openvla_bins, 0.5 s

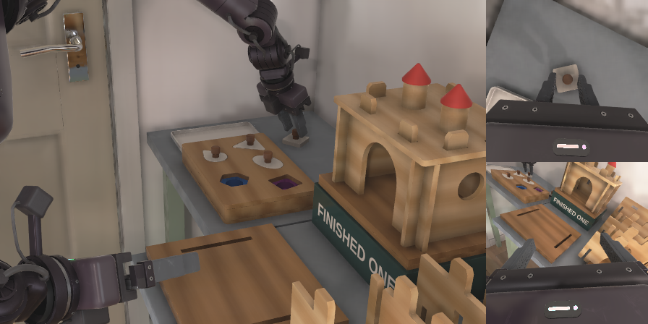R -104 117 772, 61 -4 79, 77 -17 -61, 110. L 114 -75 1529, 30 70 64, 65 34 -68, 36. Base. Camera 629, 1 -90 -43

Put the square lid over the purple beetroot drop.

128 128 128 128 128 128 255 128 132 130 128 129 128 55 128 128 128
